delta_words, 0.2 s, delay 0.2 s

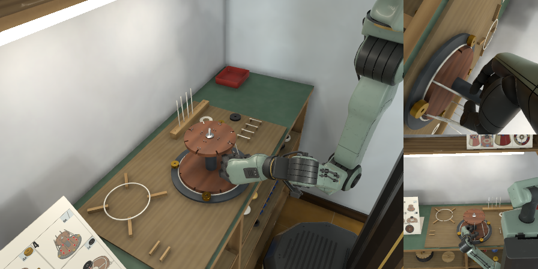R 69 681 688, -20 36 91, -94 18 -28, 5, tips 22 39 129, 24 74 131, 8 52 89, -14 49 79. Base. Camera 779, -3 63 77, 100 5 0

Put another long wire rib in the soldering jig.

R right 5 up 30 near 45 cw 1 tipleft 1 open 1t500500500i500500500m500500500r500500500 B500500500
